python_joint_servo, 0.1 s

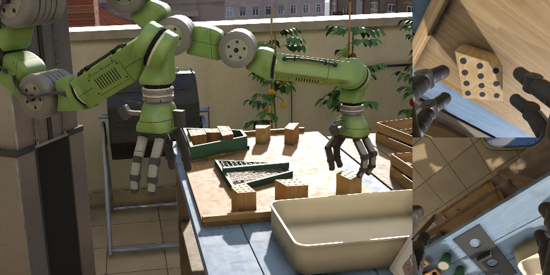R joints 6 -46 96 68 108 162 12, 397 -231 229, 0 0 -100, 0 100 0, 126, tips 18 -74 147, 18 74 147, -18 74 147, -18 -74 147. L joints 15 45 21 17 30 -99 -8, 645 351 87, 0 0 -100, -92 39 0, 72, tips 18 44 147, 18 -44 146, -18 -45 147, -18 44 147. Torso joints 785. Base. Camera 951 -1197 613, -41 87 -27, 91 42 -3
right.servo_j([0.106, -0.810, 1.667, 1.194, 1.881, 2.823, 0.205])
right.gripper.move(0.126)
right.move_thumb(0.018, -0.074, 0.147)
right.move_index(0.018, 0.074, 0.147)
right.move_middle(-0.018, 0.074, 0.147)
right.move_ring(-0.018, -0.074, 0.147)
left.servo_j([0.266, 0.786, 0.360, 0.294, 0.532, -1.734, -0.138])
left.gripper.move(0.072)
left.move_thumb(0.018, 0.044, 0.147)
left.move_index(0.018, -0.044, 0.146)
left.move_middle(-0.018, -0.045, 0.147)
left.move_ring(-0.018, 0.044, 0.147)
torso.move(0.785)
base.move(0.000, 0.000, 0.000)

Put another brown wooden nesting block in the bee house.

left.servo_j([0.264, 0.793, 0.323, 0.301, 0.509, -1.690, -0.155])
left.gripper.move(0.067)
left.move_thumb(0.018, 0.042, 0.147)
left.move_index(0.018, -0.039, 0.146)
left.move_middle(-0.018, -0.040, 0.147)
left.move_ring(-0.018, 0.039, 0.147)
